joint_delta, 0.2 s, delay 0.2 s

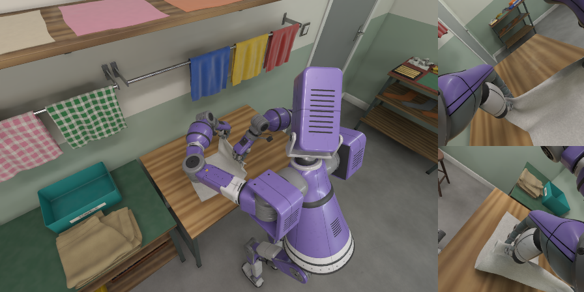R joints 94 39 -73 124 80 -68 -4, 372 1 162, 0 -6 -100, 8 99 -6, 0, tips 18 46 121, 23 60 126, 3 55 124, -13 52 122. L joints 102 22 -77 72 106 -67 -52, 547 -20 159, -1 -5 -100, 8 100 -5, 0, tips 8 -46 120, 16 -57 125, 2 -61 126, -12 -54 122. Torso joints 437. Base. Camera -91 528 1052, 51 -41 -75, -61 -80 2

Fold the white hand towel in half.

R535404496457485468563500t502528484i497475489m501491495r500500500 L514555512511536467464500t511472485i503521490m503514494r500502499 T499
